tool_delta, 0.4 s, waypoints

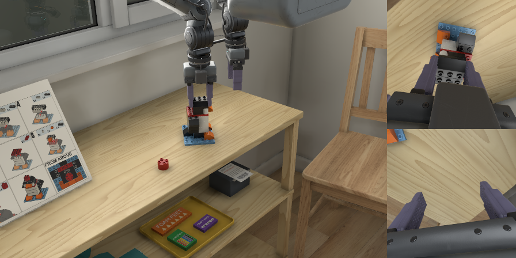R 124 598 1480, 0 100 0, -9 0 100, 94. L 3 592 1301, -1 100 1, -100 -1 -9, 46. Base. Camera 719, -1 47 88, 100 3 0

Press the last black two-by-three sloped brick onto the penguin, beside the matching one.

R499500499 L500500500500500500515 B500500500
